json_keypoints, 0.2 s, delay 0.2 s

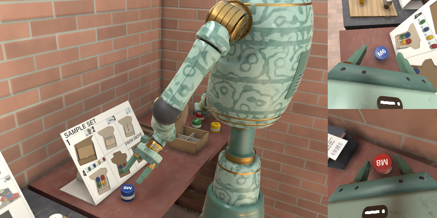R 400 -508 48, 44 -60 -67, -81 -59 0, 70. L 317 324 98, 28 69 -67, 93 -37 0, 85. Base. Camera -297 1161 784, 46 -81 -37, -86 -50 1
{"right": {"points": [347.3, -435.7, 127.4, 436.8, -481.0, 47.6, 364.1, -534.5, 47.5]}, "left": {"points": [283.2, 240.9, 178.1, 365.7, 304.0, 98.3, 268.2, 343.3, 97.8]}, "base": [0.0, 0.0, 0.000]}

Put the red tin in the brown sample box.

{"right": {"points": [347.6, -435.7, 127.0, 420.9, -492.9, 47.1, 380.4, -522.7, 47.1]}, "left": {"points": [283.2, 240.9, 178.1, 365.8, 304.0, 98.3, 268.3, 343.3, 97.7]}}
